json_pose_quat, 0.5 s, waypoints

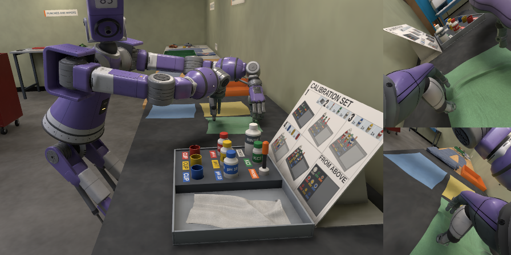R 483 199 53, -1 0 -100, -29 96 1, 65, tips 15 7 124, 21 87 125, 4 87 126, -13 88 122. L 661 252 42, -1 0 -100, -36 93 0, 37, tips 15 -17 125, 21 -72 126, 4 -65 125, -13 -66 121. Base. Camera 773 -1040 480, -29 89 -36, 95 30 -3
{"right": {"position": [0.483, 0.199, 0.053], "rotation": [0.006, 0.144, -0.989, -0.003], "gripper": 0.065, "thumb": [0.015, 0.007, 0.124], "index": [0.021, 0.087, 0.125], "middle": [0.004, 0.087, 0.126], "ring": [-0.013, 0.088, 0.122]}, "left": {"position": [0.661, 0.252, 0.042], "rotation": [0.003, 0.181, -0.983, 0.000], "gripper": 0.037, "thumb": [0.015, -0.017, 0.125], "index": [0.021, -0.072, 0.126], "middle": [0.004, -0.065, 0.125], "ring": [-0.013, -0.066, 0.121]}, "base": [0.000, 0.000, 0.000]}

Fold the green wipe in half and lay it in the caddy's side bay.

{"right": {"position": [0.483, 0.200, 0.053], "rotation": [0.005, 0.146, -0.989, -0.009], "ring": [-0.013, 0.089, 0.122]}, "left": {"position": [0.667, 0.260, 0.037], "rotation": [0.001, 0.205, -0.979, 0.001], "gripper": 0.022, "thumb": [0.015, -0.029, 0.125], "index": [0.021, -0.065, 0.126], "middle": [0.005, -0.065, 0.125]}}
